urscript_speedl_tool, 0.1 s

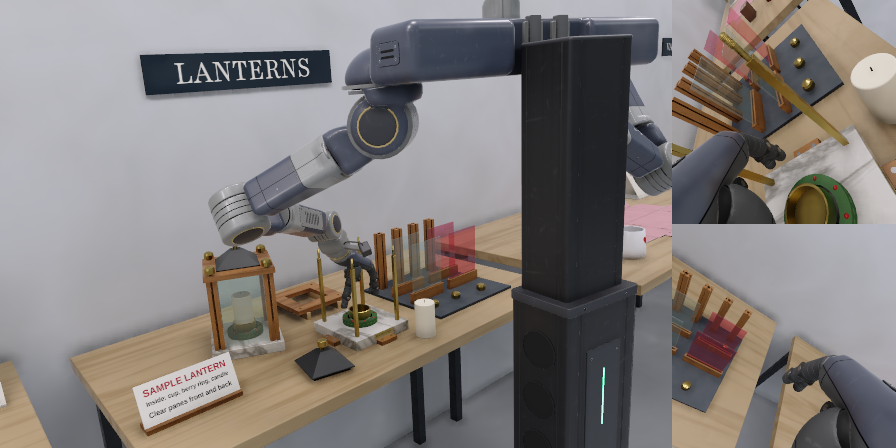R 548 177 1428, 0 100 0, -49 0 87, 96, tips 15 -12 123, 24 105 124, 6 106 125, -10 40 66, -22 39 59. L 19 499 1295, -8 99 7, -67 0 -74, 96, tips 15 10 124, 23 -104 125, 7 -104 125, -10 -40 66, -21 -39 59. Base. Camera 591, -2 23 97, 100 8 0

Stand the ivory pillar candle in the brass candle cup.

speedl(in_tool([0.000, 0.000, 0.000, 0.00, 0.00, 0.00]), a=5) # right
rq_move(0) # right
set_thumb([0.000, 0.000, 0.000]) # right
set_index([0.000, 0.000, 0.000]) # right
set_middle([0.000, 0.000, 0.000]) # right
set_ring([0.000, 0.000, 0.000]) # right
set_little([0.000, 0.000, 0.000]) # right
speedl(in_tool([0.017, -0.014, -0.175, 0.01, -0.01, 0.03]), a=5) # left
rq_move(0) # left
set_thumb([0.000, 0.000, 0.000]) # left
set_index([0.000, 0.000, 0.000]) # left
set_middle([0.000, 0.000, 0.000]) # left
set_ring([0.000, 0.000, 0.000]) # left
set_little([0.000, 0.000, 0.000]) # left
set_base([0.000, 0.000, 0.00])
